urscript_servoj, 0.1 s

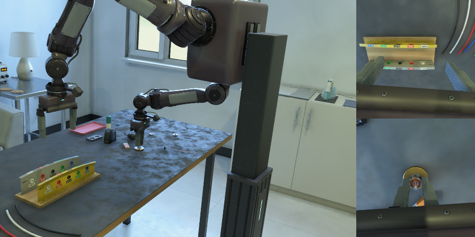R joints 14 -1 -15 66 -15 -79 20, 494 -108 33, 0 0 -100, -18 98 0, 21. L joints -38 124 1 107 -43 14 125, 404 436 254, 0 0 -100, 0 100 0, 110. Torso joints 915. Base. Camera -527 1183 667, 51 -81 -29, -83 -55 7
servoj([0.2390, -0.0155, -0.2666, 1.1512, -0.2646, -1.3795, 0.3431]) # right
rq_move(206) # right
servoj([-0.6695, 2.1577, 0.0203, 1.8594, -0.7547, 0.2454, 2.1813]) # left
rq_move(0) # left
set_torso([0.915])
set_base([0.000, 0.000, 0.0000])

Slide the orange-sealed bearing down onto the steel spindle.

servoj([0.2448, -0.0138, -0.2740, 1.1294, -0.2591, -1.3612, 0.3431]) # right
rq_move(254) # right
set_base([0.000, 0.000, 0.0003])
